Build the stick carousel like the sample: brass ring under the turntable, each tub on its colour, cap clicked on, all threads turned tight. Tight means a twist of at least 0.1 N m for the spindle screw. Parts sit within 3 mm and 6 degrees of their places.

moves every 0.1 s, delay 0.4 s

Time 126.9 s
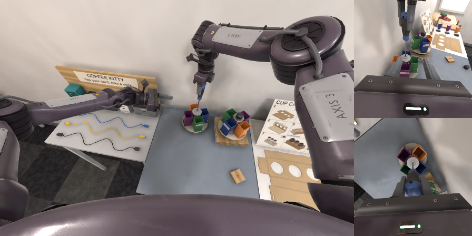C555 R532620376500600501549500587033e559531306 L496625362593534514515500401052e398562289

R501503498500545501500
R502503498500555501500
R501503498500557501500
R501503498500558501500
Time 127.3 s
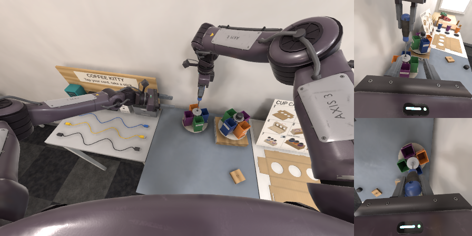C555 R531622376500600501517499598033e559531306 L496625362593534514515500401052e398562289

R501503498500558501500e496511502
R501503497501557501500e496503500
R501503497501557501500e496501500
R501503498500557500500e495504501
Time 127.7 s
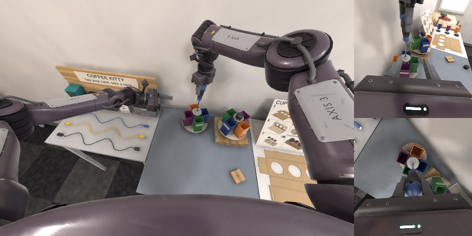C555 R532622377500600501583499555033e559536307 L496625362593534514515500401052e398562290

R501503498500558501500e493505501
R501503498501558500500
R501503497501557500500e496507501
R501503498501557501500e495502500
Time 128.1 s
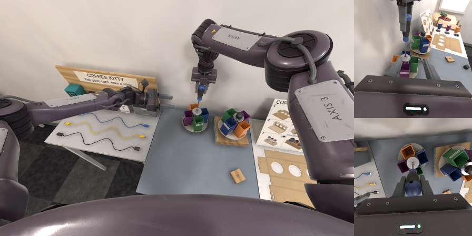C555 R532622377501600501596500473033e560537308 L496625362593534514515500401052e398562290

R501503498501557501500e494501500
R501503498501558500500e495505501
R501503498501558500500e495506501
R501503498501558500500e494503500
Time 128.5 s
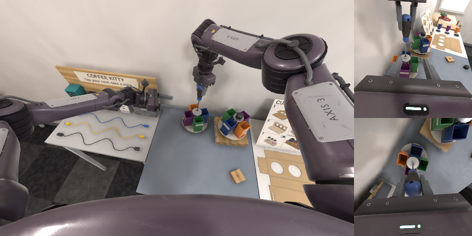C555 R532622376501600500543500410033e559538308 L496625362593534514515500401052e399562290

R501503498501557500500e496503500
R501503498501557500500e497505501
R501503498501558501500e498506501
R502503498501558501500e496505500
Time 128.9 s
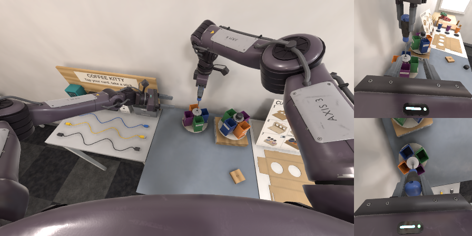C555 R532622376501600499459500409033e558538308 L496625362593534514515500401052e399562290

R502503498500553500500e496505501
R501503498500533500500
R501503498500513500500
hold
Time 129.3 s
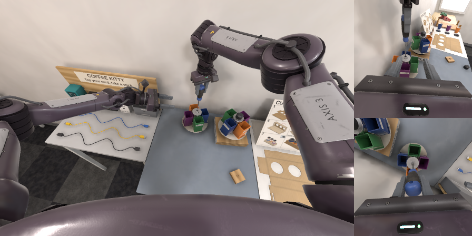C555 R532622376500600499404500471033e558538308 L496625362593534514515500401052e399562290

hold
R501499497
R502496497501496500500
R502495497501477500500
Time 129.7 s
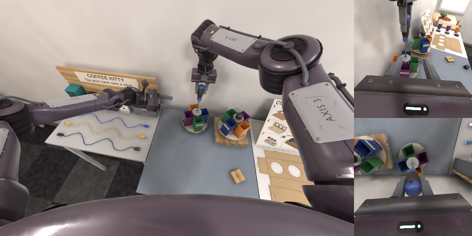C555 R532622376500600499401500511033e557538308 L496625362593534514515500401052e399562290

R502496497500456500500
R502498496500446500500e493489498
R501499497500444500500
R502499497500444500500e494496499
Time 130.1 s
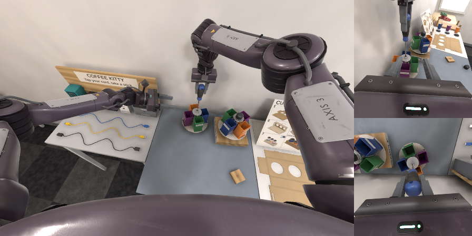C555 R532621376500600500400500495033e559537307 L496625362593534514515500401052e398562289

R501499498500444500500e495501500
R502500498500444500500e495504501
R502499498500444500500e496504501
R501499498500444500500e495504501
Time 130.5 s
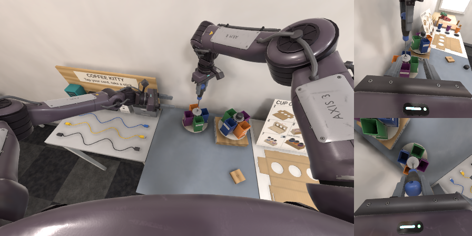C555 R532621376501600500429500430033e558532306 L496625362593534514515500401052e398562289

R501499498500444500500e495505501
R501499498500444500500e495505501
R501499498500444500500e496505501
R501499498500444500500e496504501
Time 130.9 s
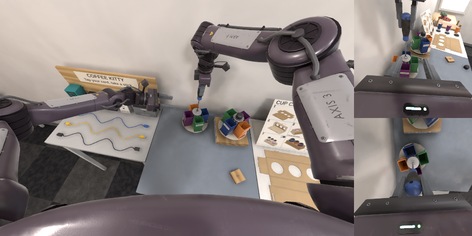C555 R532621376501600500507500400033e558531306 L496625362593534514515500401052e398562289

R501500498500444500500e496505501
R501500498500444500500e496505501
R501499497500444500500e496504501
R501499497500444500500e495504501
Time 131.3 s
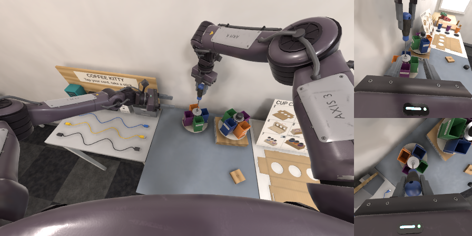C555 R532621376501600501580500440033e559531306 L496625362593534514515500401052e398562289

R501499497500444500500e495505501
R500499497500444500500e494504501
R500499497500444500500e494503501
R501499497500444500500e494504501
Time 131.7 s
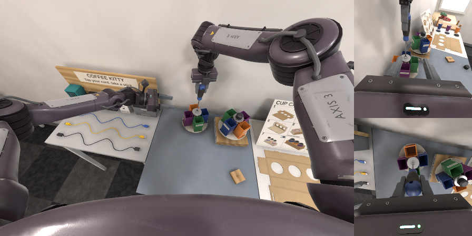C555 R532621376500600501598500520033e559532306 L496625362593534514515500401052e398562289

R501500498500447500500
R501503498500467500500e493505501
R501506497500493500500
R502505497500523501500
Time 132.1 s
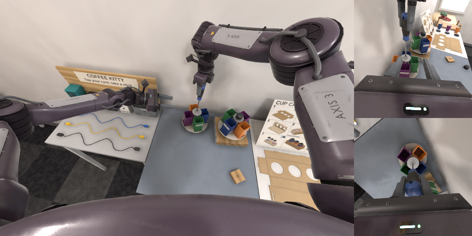C555 R531621376500600501549499587033e559531306 L496625362593534514515500401052e398562289

R501503498500545501500
R501503498500555501500
R501503498500557501500
R501503498500557501500
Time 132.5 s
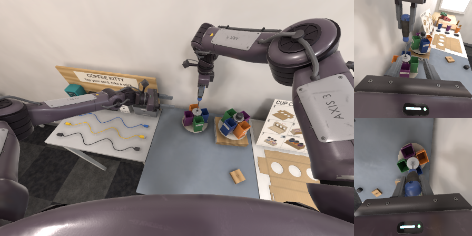C555 R532622376500600501526499597033e559533307 L496625362593534514515500401052e398562289

R501503498500557501500e494507501
R501503497501557501500
R501503497501557500500e497505501
R501503498500558501500e494504501
